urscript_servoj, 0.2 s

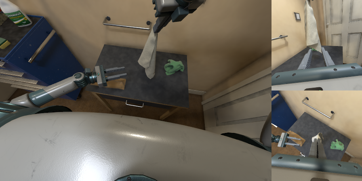R joints 101 29 -78 128 80 -86 75, 532 -15 1197, 42 27 -86, 44 -90 -7, 2. L joints 2 57 -36 120 140 -19 -98, 469 142 941, 43 -90 -10, -90 -44 0, 40. Torso joints 769. Base. Camera 114 11 1471, 41 6 -91, 15 -99 0
servoj([1.7647, 0.5058, -1.3574, 2.2290, 1.4046, -1.4985, 1.3113]) # right
rq_move(251) # right
servoj([0.0295, 0.9982, -0.6314, 2.0964, 2.4503, -0.3373, -1.7146]) # left
rq_move(175) # left
set_torso([0.769])
set_base([0.000, 0.000, 0.0000])

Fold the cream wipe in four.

servoj([1.7863, 0.4438, -1.3787, 2.2200, 1.3775, -1.5649, 1.5093]) # right
rq_move(246) # right
servoj([-0.0322, 0.9892, -0.6050, 2.1456, 2.4409, -0.2488, -1.7300]) # left
set_base([0.000, 0.000, 0.0003])
